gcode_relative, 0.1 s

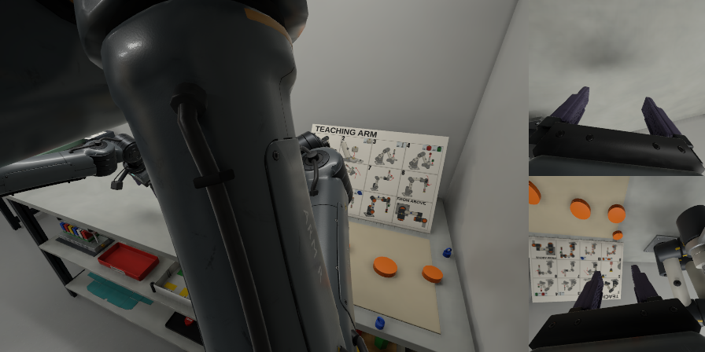R 401 -197 236, 67 21 -72, -38 92 -9, 51. L 357 367 97, 31 26 -92, 6 96 29, 94. Base. Camera -113 -387 585, 74 44 -51, 49 -87 -5

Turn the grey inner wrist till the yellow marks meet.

T1 G91 G1 X0.1 Y0.0 Z0.7
T2 G91 G1 X1.4 Y-6.7 Z1.3 A0.9 B-1.8 C-2.5 S84.0
